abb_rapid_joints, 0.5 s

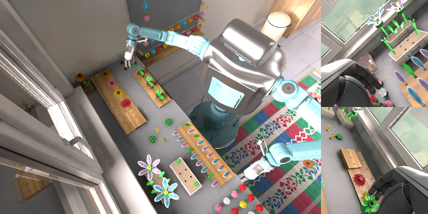R joints -24 50 72 101 84 -92 -38, 291 -605 213, 0 0 -100, 98 22 0, 35, tips 15 21 124, 24 71 125, 7 71 125. L joints 78 81 -71 128 63 -58 39, 471 312 202, 0 0 -100, -97 25 0, 28, tips 15 -25 124, 24 -68 126, 6 -68 125. Torso joints 229. Base. Camera 841 111 1248, -35 -31 -88, -62 79 -3
T_ROB_R: MoveAbsJ [-23.6,49.5,72.4,100.6,84.4,-92.4,-37.9], vmax, fine, tool0;
T_ROB_R: g_MoveTo 34.8;
T_ROB_R: Set_thumb [15.3,21.3,124.1];
T_ROB_R: Set_index [24.0,71.2,125.0];
T_ROB_R: Set_middle [6.6,71.1,125.0];
T_ROB_L: MoveAbsJ [77.9,81.3,-71.1,128.3,62.6,-58.1,38.8], vmax, fine, tool0;
T_ROB_L: g_MoveTo 27.8;
T_ROB_L: Set_thumb [15.1,-25.4,124.5];
T_ROB_L: Set_index [23.8,-68.0,125.6];
T_ROB_L: Set_middle [6.3,-68.5,125.3];
Set_torso [228.7];
Set_base [0.0,0.0,0.0];

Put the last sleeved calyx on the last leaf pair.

T_ROB_R: MoveAbsJ [-26.0,44.3,77.8,98.3,84.5,-95.6,-45.7], vmax, fine, tool0;
T_ROB_R: g_MoveTo 20.3;
T_ROB_R: Set_thumb [15.3,27.0,123.5];
T_ROB_R: Set_index [23.7,68.8,124.5];
T_ROB_R: Set_middle [6.6,68.5,124.4];
T_ROB_L: MoveAbsJ [77.9,81.3,-71.1,128.3,62.6,-58.2,38.8], vmax, fine, tool0;
T_ROB_L: g_MoveTo 27.6;
T_ROB_L: Set_thumb [15.1,-24.9,124.6];
T_ROB_L: Set_index [23.7,-68.1,125.5];
T_ROB_L: Set_middle [6.3,-68.3,125.2];
Set_base [-0.1,0.1,0.0];
